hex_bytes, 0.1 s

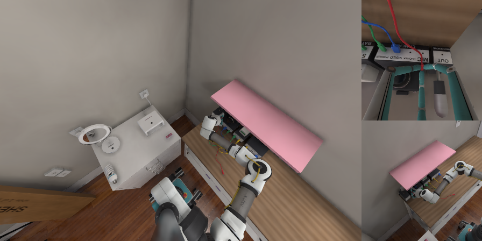R 345 911 500, 55 68 49, -35 -34 87, 9, tips 0 -8 198, 9 6 199, -11 7 200. Base. Camera 1759, 0 89 46, 100 0 0

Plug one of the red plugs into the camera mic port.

800800800800800800FFF800800800800800800800800800800800800
